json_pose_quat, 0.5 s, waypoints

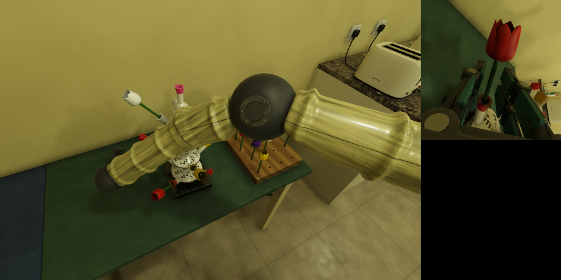R 974 -213 93, 22 -89 -40, -49 -46 74, 26. Base. Camera 506 109 706, 38 -58 -72, -82 -57 3
{"arm": {"position": [0.974, -0.213, 0.093], "rotation": [0.495, 0.822, -0.160, 0.233], "gripper": 0.026}, "base": [0.000, 0.000, 0.000]}

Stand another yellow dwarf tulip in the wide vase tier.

{"arm": {"position": [0.938, -0.120, 0.206], "rotation": [0.443, 0.857, -0.126, 0.233]}, "base": [0.000, 0.000, -0.001]}
